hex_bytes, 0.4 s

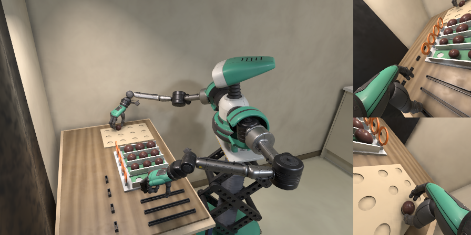R -357 783 1383, -6 100 -6, -67 -9 -74, 45, tips 15 17 124, 24 77 125, 6 78 125, -10 40 65, -21 39 59. L -53 703 717, -10 100 2, 97 10 -22, 71, tips 14 -4 125, 24 -90 126, 7 -89 125, -10 -40 66, -21 -39 59. Base. Camera 1681, 2 45 89, 100 -4 0

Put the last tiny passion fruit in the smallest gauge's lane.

7FC7FE83D800800800AA080283E8018007B38008007B2800800800800800800800800800800800800800431800800800800800800800800800800800800800800800800800800
